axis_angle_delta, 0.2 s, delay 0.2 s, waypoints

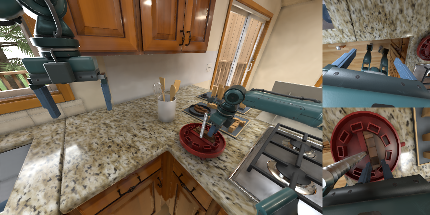R 416 -388 84, 17 6 -98, 30 -95 0, 29. L 408 85 301, 0 0 -100, 0 -100 0, 110. Base. Camera 116 -28 436, 83 -28 -48, -31 -95 0

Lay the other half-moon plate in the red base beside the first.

right position: -0.7 -8.1 2.9; rotation: 0.22 -0.75 -0.63 8.1
left position: 0.0 0.0 0.0
base: 0.0 0.0 0.0
